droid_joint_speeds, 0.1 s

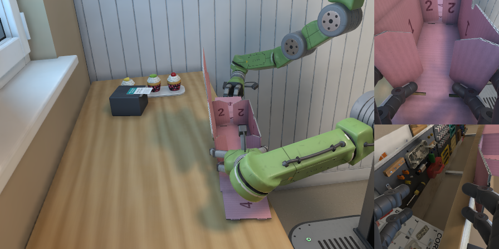R joints 58 8 33 31 110 -143 -66, 408 -362 764, 37 83 -42, 17 38 91, 67, tips 18 -42 147, 18 41 147, -18 43 147, -18 -43 147. L joints 14 7 29 50 115 -137 40, 492 78 831, -11 -91 -41, -99 12 0, 122, tips 18 73 147, 18 -65 146, -18 -35 148, -18 31 148. Torso joints 683. Base. Camera 684 814 1326, -8 -88 -46, -99 12 -6

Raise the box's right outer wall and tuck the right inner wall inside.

[-0.13, -0.42, 0.68, 0.14, 0.19, -0.30, 0.48, 0.44, 0.000, 0.000, 0.000, 0.000, 0.000, 0.000, 0.000, 0.000, 0.000, 0.000, 0.000, 0.000, -0.01, -0.01, 0.01, 0.02, -0.01, 0.01, 0.00, 0.15, 0.000, 0.000, 0.000, 0.000, 0.000, 0.000, 0.000, 0.000, 0.000, 0.000, 0.000, 0.000, 0.000, 0.000, 0.000, 0.01]
